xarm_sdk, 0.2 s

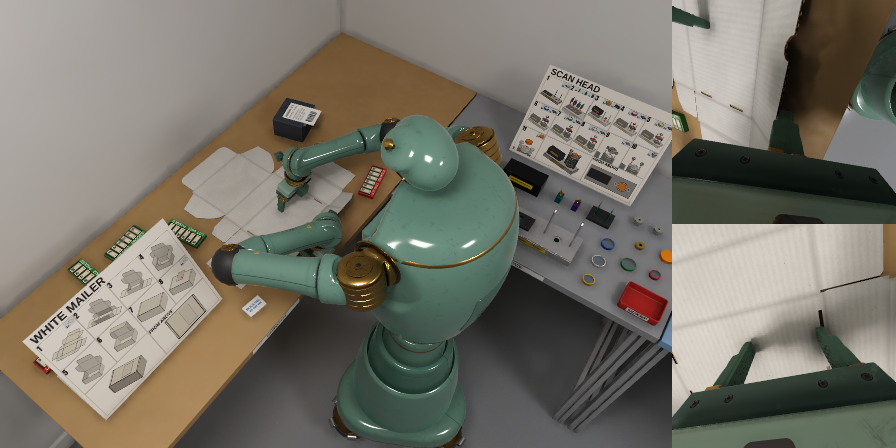R 529 -43 877, 21 0 -98, 1 -100 0, 86. L 357 92 892, 41 -1 -91, -91 0 -41, 0. Base. Camera -291 766 2301, 37 -46 -81, -78 -62 0
right.set_servo_cartesian([529.4, -43.5, 876.5, -180.0, -12.2, 0.4])
right.set_gripper_position(663)
left.set_servo_cartesian([356.9, 92.3, 891.7, -155.5, -0.3, -90.1])
left.set_gripper_position(0)
base.move(0.0, 0.0, 0.0)

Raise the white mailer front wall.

right.set_servo_cartesian([529.0, -44.0, 868.2, -180.0, -11.7, 0.5])
left.set_servo_cartesian([367.2, 92.7, 904.3, -155.2, -0.4, -90.2])
base.move(0.2, -0.1, 0.0)
